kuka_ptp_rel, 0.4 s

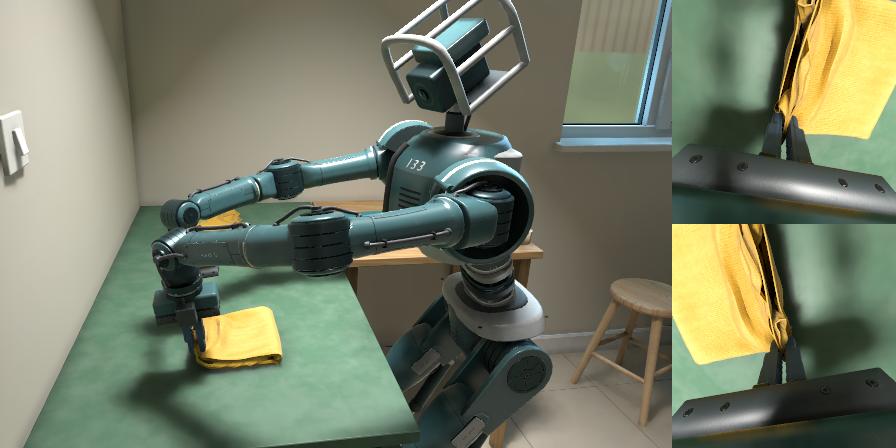R joints 79 5 -84 51 87 -89 -47, 550 -18 48, -13 9 -99, 99 4 -13, 6. L joints 91 25 -107 69 108 -75 -48, 542 130 50, -11 -13 -98, -99 -3 12, 8. Torso joints 314. Base. Camera 436 1079 616, -15 -93 -33, -99 15 3

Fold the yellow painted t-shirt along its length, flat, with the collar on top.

R: PTP_REL {A1 1.62, A2 1.40, A3 1.22, A4 3.64, A5 0.56, A6 -2.19, A7 2.57}
R: GRIP(4.5)
L: PTP_REL {A1 2.28, A2 1.71, A3 0.99, A4 3.52, A5 0.00, A6 -1.66, A7 2.07}
L: GRIP(5.2)
